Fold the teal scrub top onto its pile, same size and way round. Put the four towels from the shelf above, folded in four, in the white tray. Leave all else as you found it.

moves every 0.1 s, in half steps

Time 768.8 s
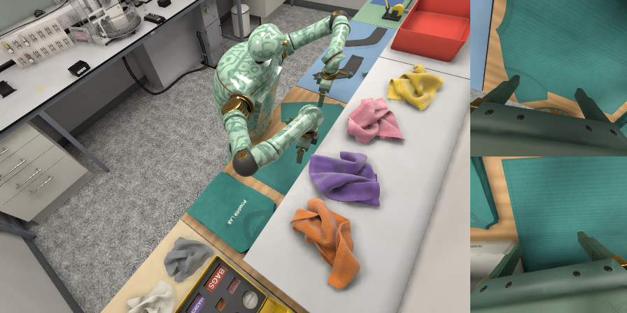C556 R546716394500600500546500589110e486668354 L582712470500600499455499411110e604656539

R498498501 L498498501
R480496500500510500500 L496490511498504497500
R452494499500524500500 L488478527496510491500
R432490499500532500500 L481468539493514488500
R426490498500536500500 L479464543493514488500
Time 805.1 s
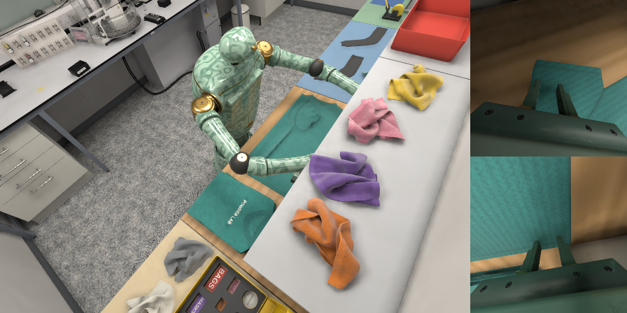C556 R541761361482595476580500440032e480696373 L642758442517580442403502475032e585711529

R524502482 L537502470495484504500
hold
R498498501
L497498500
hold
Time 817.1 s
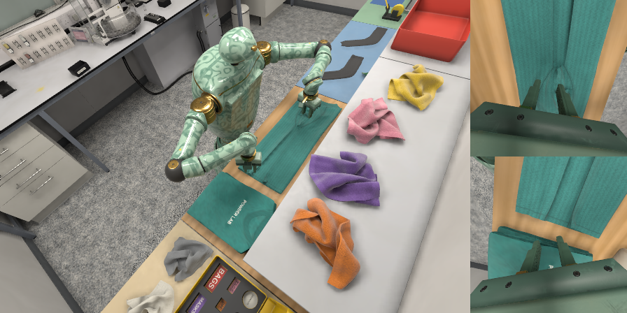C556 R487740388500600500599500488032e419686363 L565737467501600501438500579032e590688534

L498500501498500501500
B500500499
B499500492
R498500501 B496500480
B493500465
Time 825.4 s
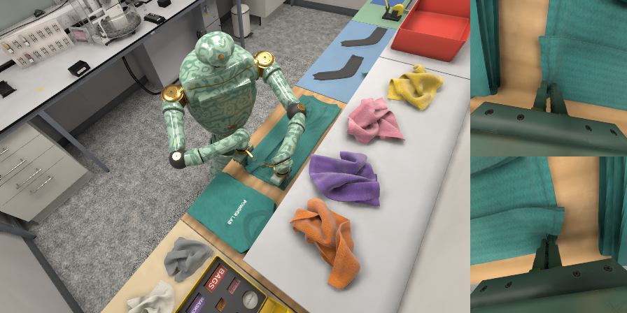C556 R479762412500600500437500422003e410709392 L522761378500600500563500578008e546709447

R512464519 L513464518
R513462518 L512464516
R512466516 L512468516
R507478510 L508478511
R502492506
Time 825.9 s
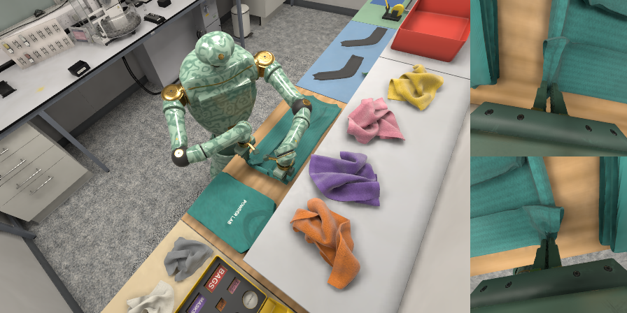C556 R482754416500600500437500422003e414704392 L525753382500600500563500578008e552705449

hold
hold
hold
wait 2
R494512492 L494512492
R486524485 L488524487
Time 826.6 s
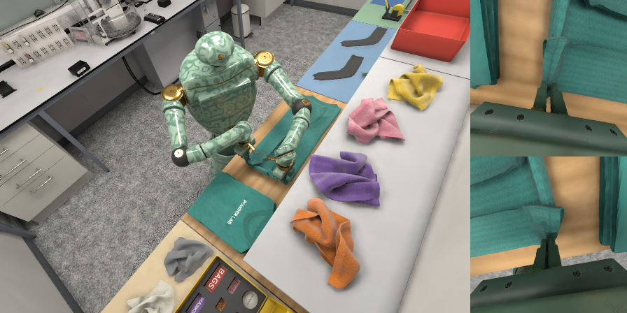C556 R482755416500600500437500422003e414704392 L524754382500600500563500578008e551706449

R484530482 L484528482
R484530482 L484526482
R487528482 L485526484
R485528484 L486526485
R490518490 L490516490
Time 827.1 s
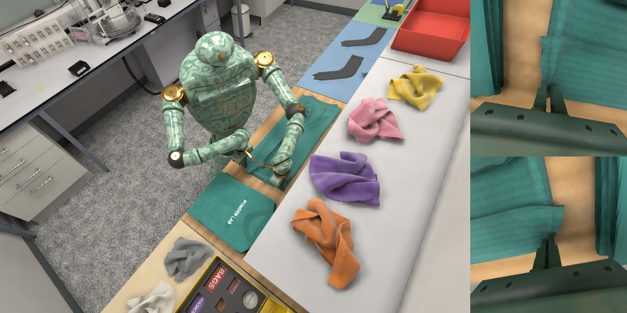C556 R478763411500600500437500422003e408708392 L521761377500600500563500578008e544709446

hold
R500498500
hold
hold
R499500498500500500540
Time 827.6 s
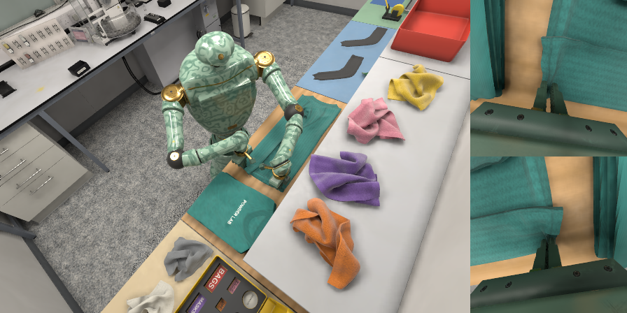C556 R477763410500600500437500422003e407708392 L520762376500600500563500578008e543709445

R498500497
R496498498
R496498498
R500494500
R502490503
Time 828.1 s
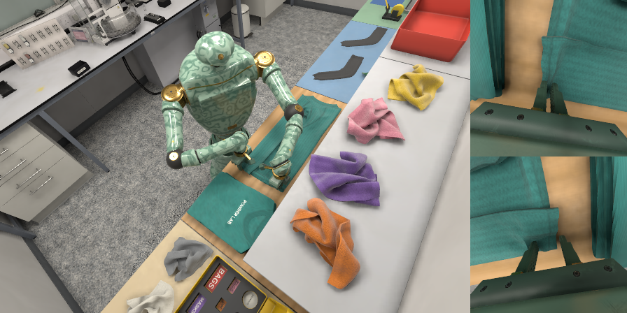C556 R477763409500600500437500422043e407708392 L520762376500600500563500578008e543709445

R504486505
R504484505
R504488505
hold
hold
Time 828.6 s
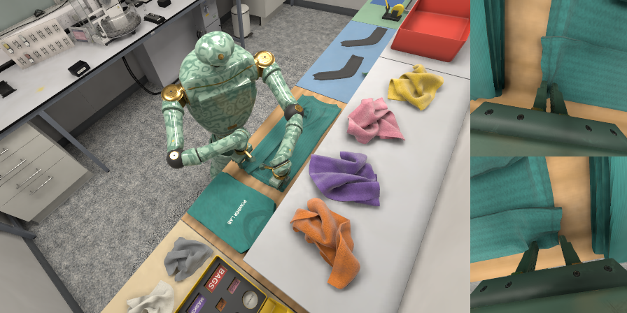C556 R478760410500600500437500422043e408706391 L520762376500600500563500578008e543709445

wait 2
R506502505
R513504510
R513508510
R509510508
R504512505
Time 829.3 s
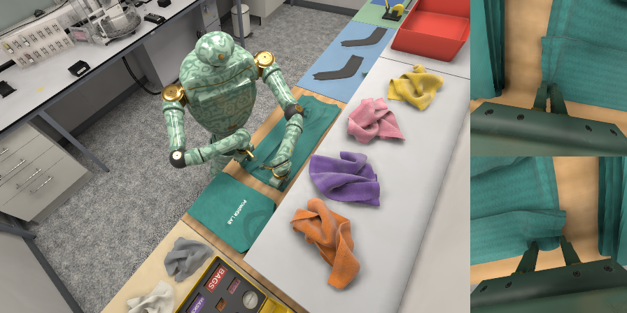C556 R480762412500600500437500422043e411708392 L520762376500600500563500578008e543709445

R500514503
R498514501
R500514500
R500510500
hold
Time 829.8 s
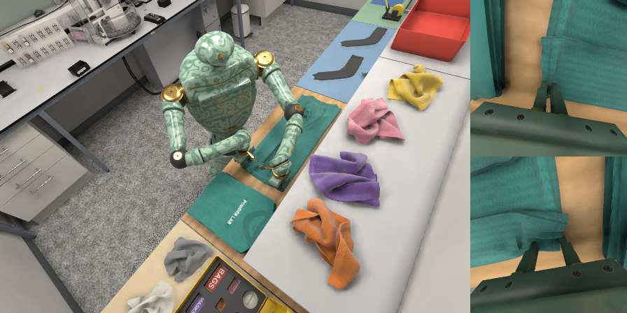C556 R480764412501600500437501422043e411709393 L520762377500600500563500578008e543709445

hold
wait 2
R498508501500500503490
R498508501500500503490
R498508501498500501490
R497508500498500501490
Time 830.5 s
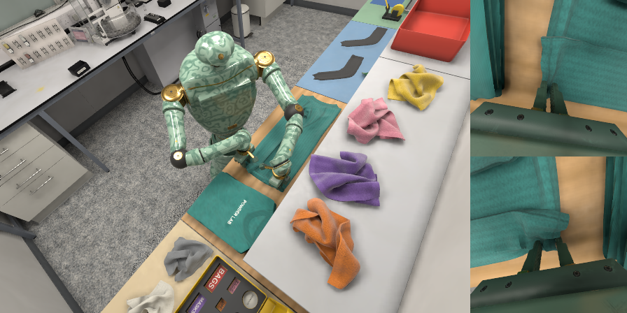C556 R481764413501600500437501422025e411709393 L520762377500600500563500578008e543709445

R497508500500500503497
hold
hold
L500500500
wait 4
R497508500500500500490
R497508500500500500490
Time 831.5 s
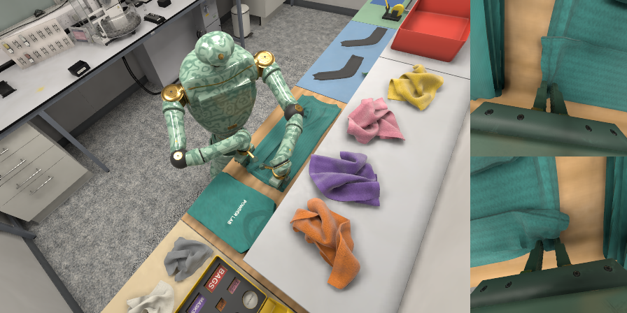C556 R481764413501600500437501422022e411709392 L520762377500600500563500578008e543709445

R496508498498500501490
hold
hold
R497508500
R497508500501502502493
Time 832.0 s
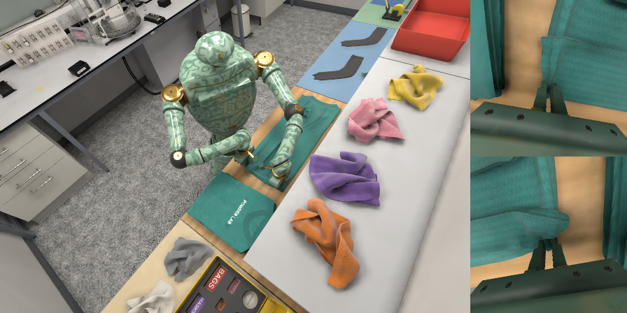C556 R480764412501600500437500422007e411709392 L520762377500600500563500578008e543709445

R497508500501502502493
hold
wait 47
R506488511 L508484511
R514466522 L518466521
R520450527 L523456528
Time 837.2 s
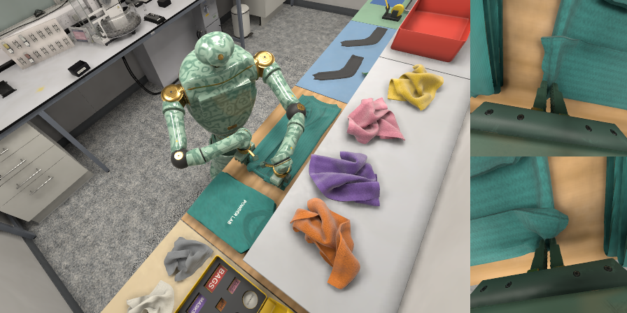C556 R482761414501600501437501423007e413708392 L522759378500600500563500578008e547708447

R520446527 L523458530
R520450527e535478504 L521458532
R522452529e536480505 L523456530
R523452530e539476506 L524454529
R523452530e539474506 L523454530
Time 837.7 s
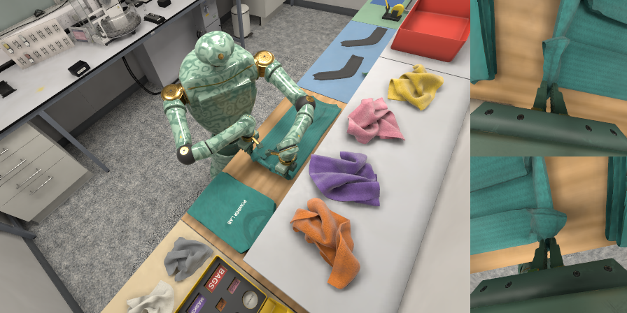C556 R488748422500600500437500423007e422701393 L528747386500600500563500578008e558703452

R522452529 L523452530
R522452529 L524452529
R523452530 L524452529
R523454530 L526452531500500500500
R523454530 L524452532
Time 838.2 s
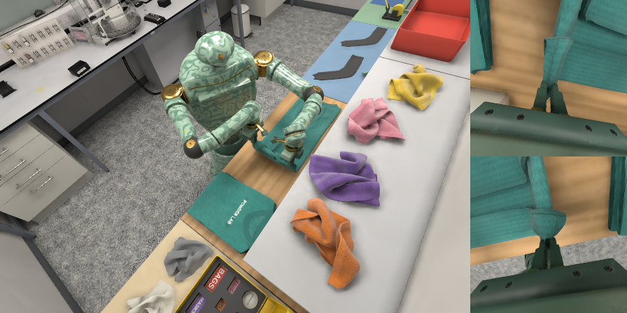C556 R494736429500600500437501423007e432693395 L535735394500600499563500578008e567695458

R524452529498498501500 L523452530
R523454530 L526454531
R524456532500500500500 L527456532
R525458534 L526458535
R526460535 L527458537
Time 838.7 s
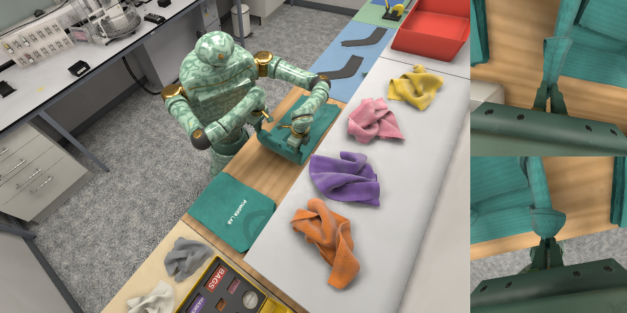C556 R501724437500600500437500422007e442685399 L541723403500600499563501578008e574687465

R526460535 L529460536
R526460535 L529460536
R526460535e537478530 L527460537
R528460534 L527458537
R526460535 L527458537
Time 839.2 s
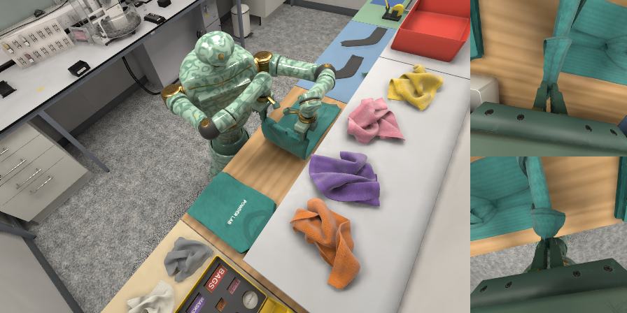C556 R508713447500600500437500422007e451678407 L549712412500600499563501578008e580679474

R525462534 L527462532
R516476521 L517476522
hold
hold
R498500501
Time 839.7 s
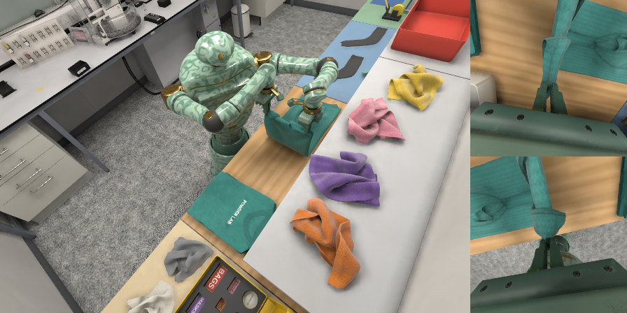C556 R512708451500600500437500422007e455673411 L553707417500600500563500578008e582676479

hold
hold
hold
hold
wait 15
B499502500
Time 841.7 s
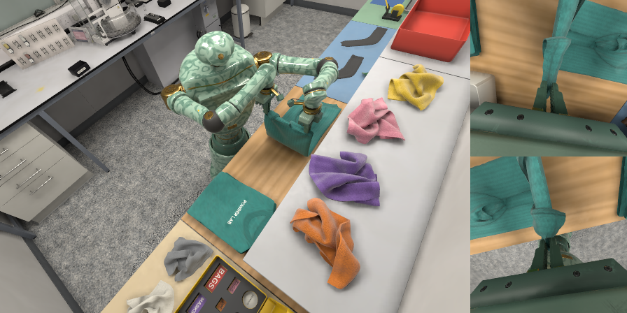C556 R512708451500600500437500422007e455674411 L553707417500600500563500578008e582676479

B496508500
B492515500
B487523500
B484529501
R500498503 B481534501
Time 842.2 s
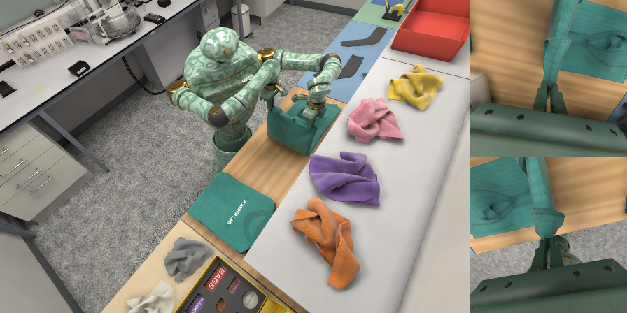C556 R518708459500600500437500422007e462674419 L559707425500600500563500578008e588676487

B480537500
B478540500
B478541500
B478540501
B480537501
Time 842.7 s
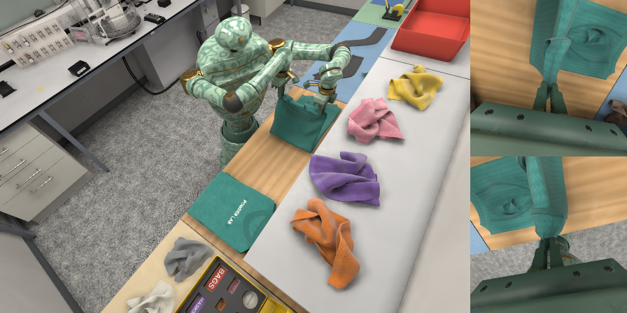C556 R533708478500600500437500422007e476674438 L574707444500600500563500578008e603676506

B482533500
B485527500
B488521500
B492514501
hold
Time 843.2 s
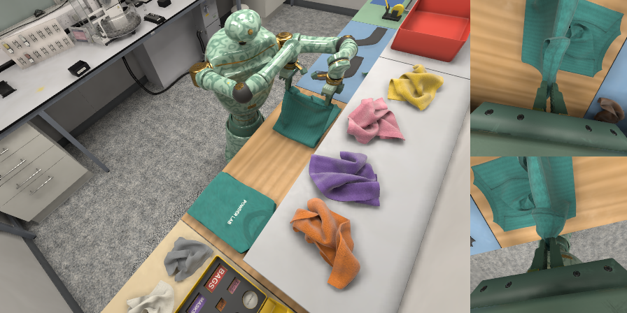C556 R542708489500600500437500422007e486673450 L583707456500600500563500578008e613676518

hold
hold
hold
hold
hold
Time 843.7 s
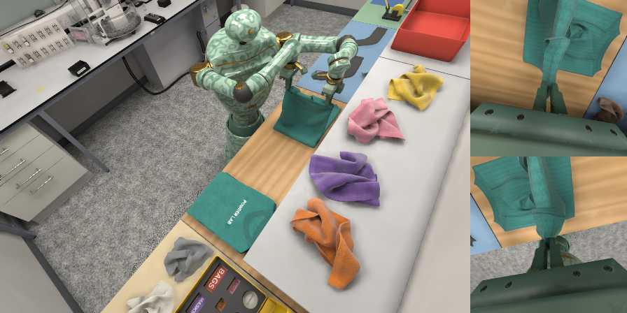C556 R542708490500600500437500422007e486673450 L584707456500600500563500578008e613676518

hold
hold
hold
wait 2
R497498500 L497498500
R496498498 L496498498 B499501500
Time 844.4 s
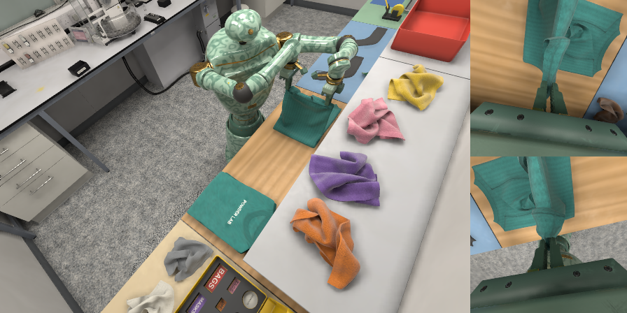C556 R542708490500600500437500422007e486673450 L584707456500600500563500578008e613676518

R496498495 L496498495 B498503500
R496500495 L496500495 B498504500
R495500494 L494500495 B498504500
R491500492 L491500492 B497505500
R489498488 L489498488 B496506500
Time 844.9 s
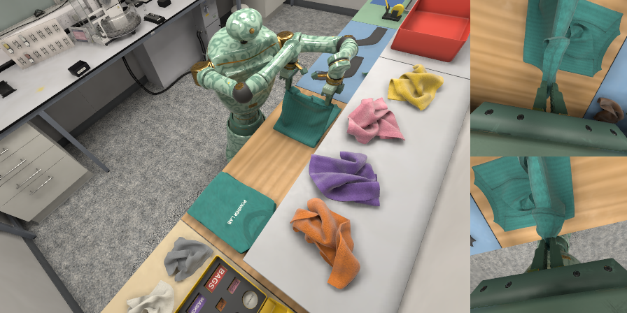C556 R542708490500600500437500422007e486674450 L584707456500600500563500578008e613676518

R490498490 L492498489 B496507500
R490498487 L490498487 B495508500
R488500484 L488500484 B495509500
R485500484 L485498484 B495509500
R485498484 L485498484 B494510500
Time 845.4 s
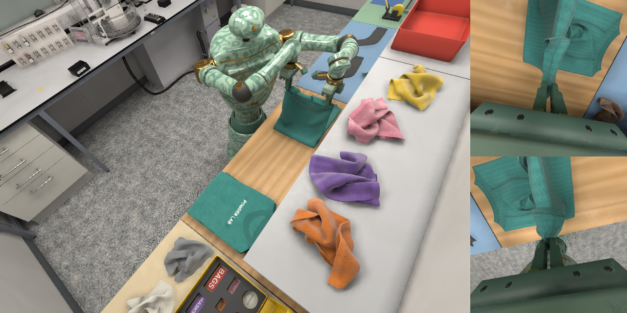C556 R542708490500600500437500422007e485674451 L584707456500600500563500578008e614675518

R486498481 L486498481 B493511500
R484498479 L484498479 B493511500
R483500478 L483498478 B493512500
R482500476 L480500477 B493513500
R483498478 L482500479 B492513500
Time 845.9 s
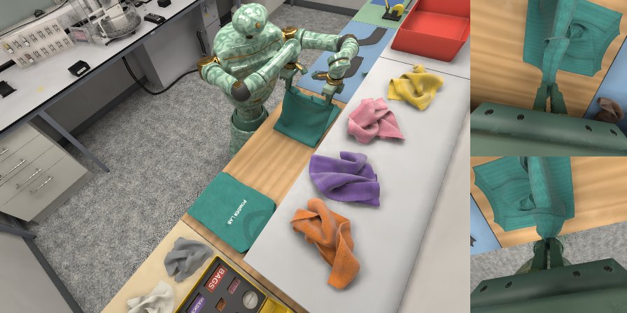C556 R542708490500600500437500422007e484674453 L584707456500600500563500578008e614675518

R482498479 L482500476 B492513500
R479498476 L481498474 B491514500
R480500473 L480498473 B491514500
R481500474 L481498474 B491515500
R479498476 L479498476 B492515500
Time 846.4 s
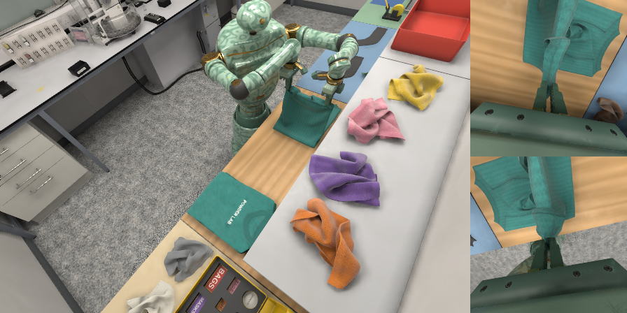C556 R542708490500600500437500422007e482674456 L584707456500600500563500578008e613674518

R480498473 L480500473 B491515500
R478498471 L478500471 B491515500
R477498472 L478498474 B491515500
R480498473e473506488 L479498476 B491515500
R480500473 L480500473 B491515500
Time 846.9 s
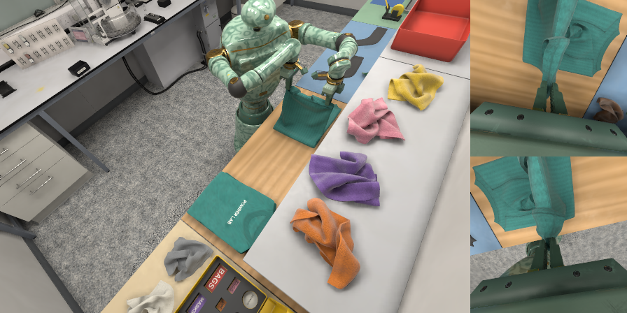C556 R542708490500600500437500422007e480674459 L584707456500600500563500578008e612674519

R481500474 L480498473 B491515500
R481500474 L480498473 B491515500
R481498474 L481498474 B491515500
R481498474 L479498476 B492514500
R481498474 L479498476 B492514500
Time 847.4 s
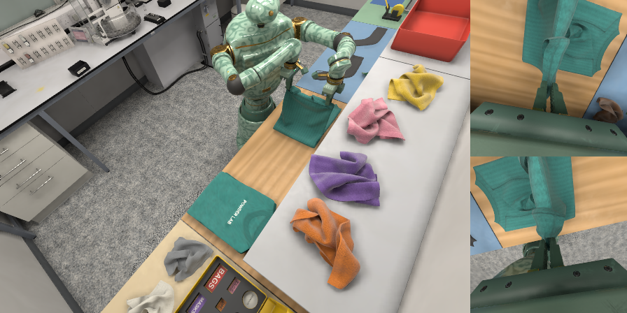C556 R543708490500600500437500422007e479674464 L584707456500600500563500578008e609674521

R479500476 L481500474 B492513500
R482498479 L483500478 B492513500
R483498480 L483498480 B492513500
R484500479 L483498480 B493512500
R484500479 L486498481 B494511500
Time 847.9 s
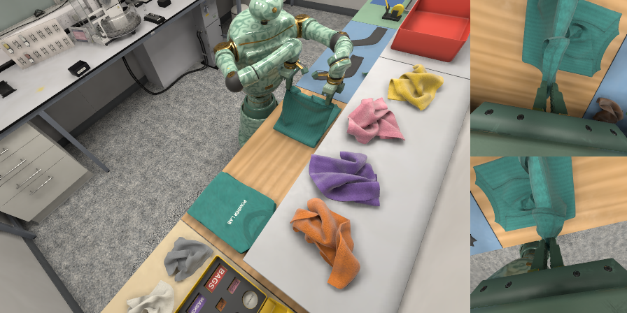C556 R543708490500600500437500422007e477673469 L584707457500600500563500578008e606673523

R484498479 L484498479 B494510500
R487498482 L486498481 B494510499
R488498487 L486498485 B494509500
R488498487 L488498487 B495509500
R489498486 L490500487 B495508500
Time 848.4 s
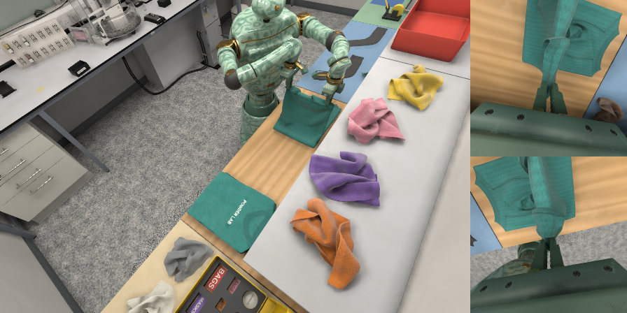C556 R543708490500600500437500422007e476673473 L584707456500600500563500578008e601673524

R492498489 L492498489 B496507500
R493500490 L493498490 B497505500
R492500493 L491498492 B497505500
R494500492 L494500492 B497504500
R495498496 L495498496 B498503500
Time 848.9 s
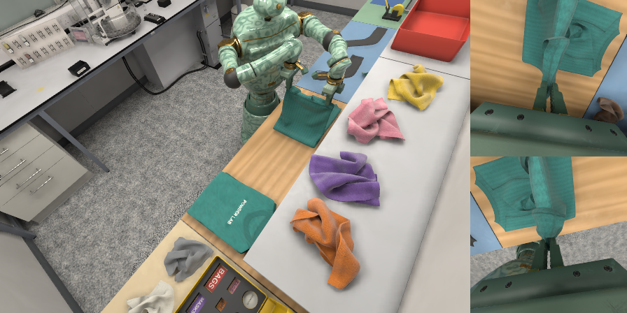C556 R543708490500600500437500422007e475673476 L584707456500600500563500578008e597672525

B499502500
hold
R500500500
L500498500
hold
hold
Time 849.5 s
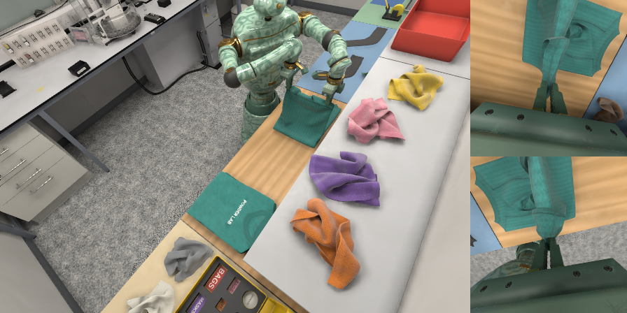C556 R543708490500600500437500422007e475673476 L584707456500600500563500578008e597672525

hold
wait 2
R508504511497500502500 L508504511490500490500
R516512521495500504500 L517512522478500481500
R522516526494500505500 L524518529474502479500
R522518526494500505500 L523518530476502481500
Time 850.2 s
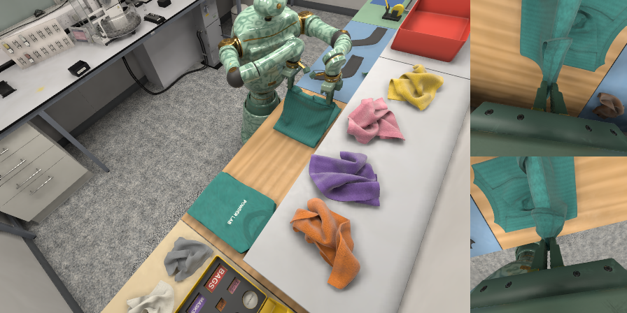C556 R546710494498600497437496422007e479673477 L587710460511599487563503577008e611676530

R519526526495500504500 L520526530482500486500
R519536526497500502500 L521536532491500494500
R522540526497500502500 L524542532494502499500
R522542526497500502500 L524542532494502499500
R520542527496500501500 L524542532494502499500
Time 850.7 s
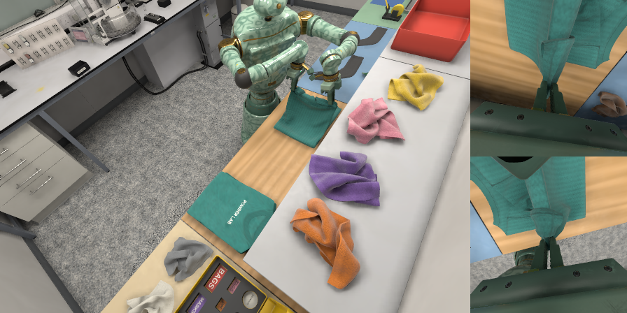C556 R552720500495600494437492422007e488677478 L593719468517596477564507576008e625683538

R520542527496500501500 L523542530494502499500
R520542527497500502500 L523542530494500499500
R520542527497500502500 L523542530494500499500
R522542526497500502500 L521542532
R520544527497500502500 L521542532498502504500
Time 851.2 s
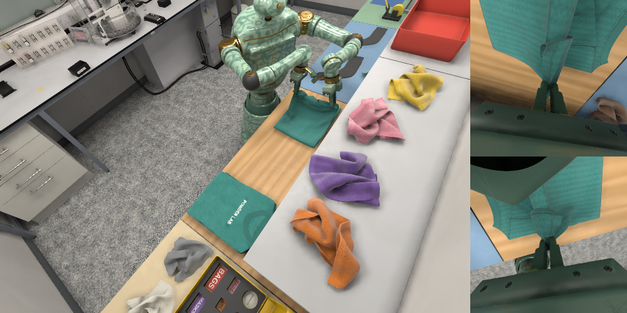C556 R557732507492599490438488423007e497684481 L599731476517594472565511575008e634692547

R520544527497500502500e535532517 L523544530499502506500
R520544527495500504500e537532520 L522546529499502506500
R520544527 L522544529499502506500
R520544527496500501500 L522544529499500506500
R522544526496500501500 L522544529499500506500
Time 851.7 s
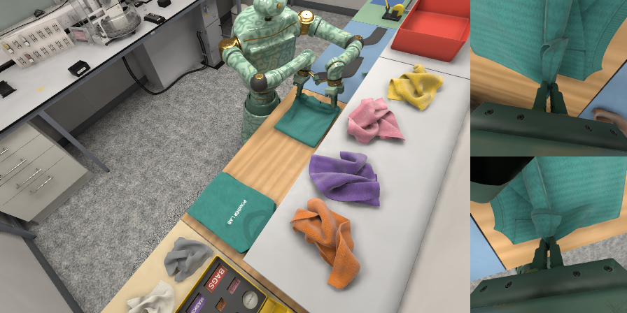C556 R562742513490599488438484423007e506692486 L605741482512595471566514574008e641701557

R520544527495498504500 L522544529499502506500
R520544527495500504500e534510525 L522544529498502507500
R520542527e532508523 L520542527498502507500
R513526518497500500500e519508516 L514528519
hold
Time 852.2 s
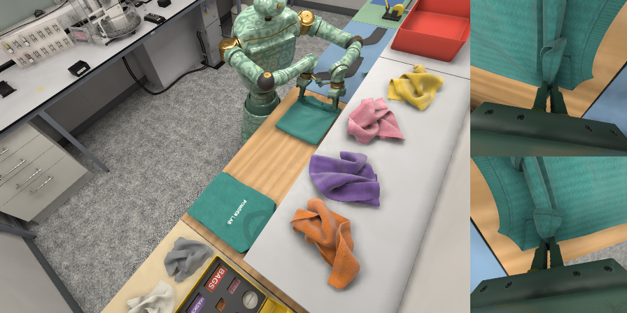C556 R568755520487598483439479424007e514695491 L611754490506595469565519573008e645708568

hold
L498498501
hold
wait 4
R501506502498500501500 L500506503500500503500
R501514504497500502500 L501514504499500506500
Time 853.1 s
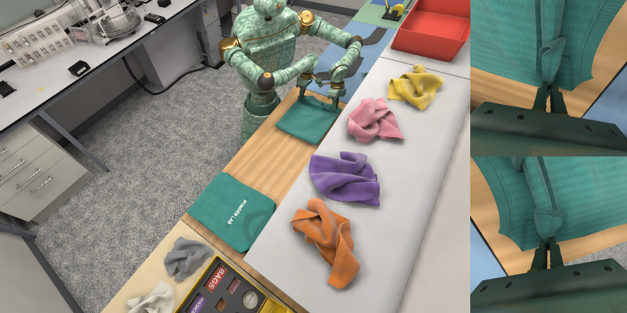C556 R568755520488598483439479424007e514695492 L611754490506595469565520573008e645708569

R502518506495500504500 L502518506499500506500
R502516506 L502516506499502506500
R500508503498500501500
R498502501
L498500501
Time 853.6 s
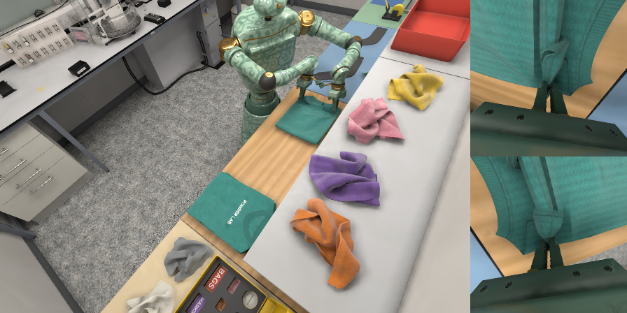C556 R569758521486597481439476424007e516697493 L611758491502595469565523572008e646710571

hold
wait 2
R502500503500500500529 L502500503500500500528
R505502506 L506500508
R506502511 L506502511
R506502511502500499500 L506502511
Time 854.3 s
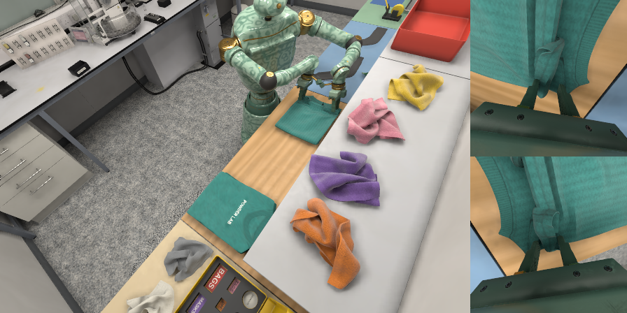C556 R570759522486597481439476424036e517697494 L612758492502595469565523572036e646710572

R507502512506500495500 L508502514
R512502516510500493500 L512502516
R514502519511500492500 L514502519
R516502521513500490500 L514502522504498499500
R518502527514500489500 L518502527509498496500
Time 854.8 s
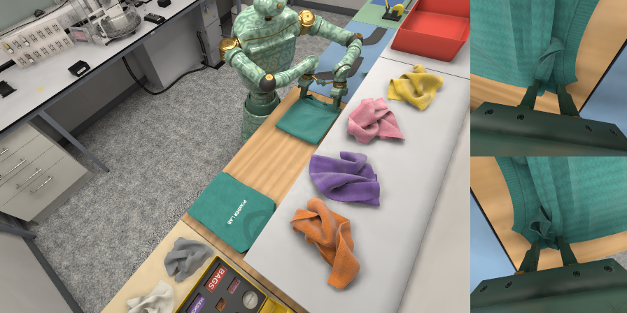C556 R573760527492599490438488423036e516701495 L616759497503595470565521573036e648709577

R522502533516500488500 L522500529515496494500
R525500536516500488500 L524500532518496491500
R525496534516500488500 L524496532518496491500
R516478525514500489500 L518478527517498492500
R508456517513500488500 L509456518514498495500
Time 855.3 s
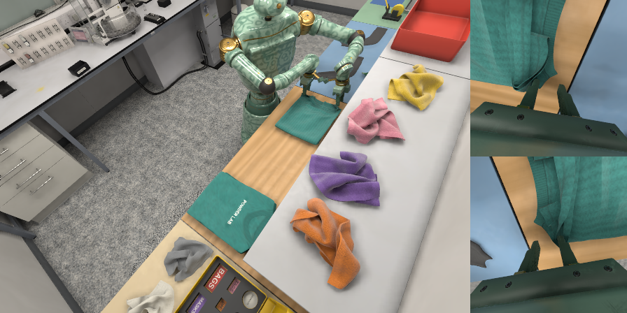C556 R579757535503600504438505422036e515706496 L621756504510598485564505577036e649705577

R500442510512500489500 L504442515513498498500
R499442506511500492500 L502442513512498499500
R500464503509500496500 L503462508
R500488503 L501486502
R500498503500500500500 L500498500502500499500
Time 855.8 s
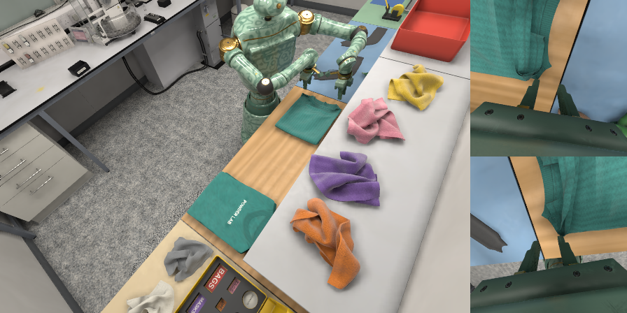C556 R579748536508599512438514423036e513704493 L622747506511599491563500578036e650698575

hold
hold
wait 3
B501498500
B504493500
B508486500
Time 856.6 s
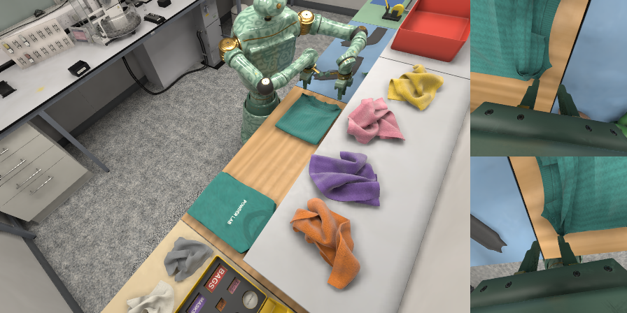C556 R578747535508599511438514423036e512704492 L621747506511599491563500578036e649698573

B512478500
B516472499
B519466499
B522462500
B523460500
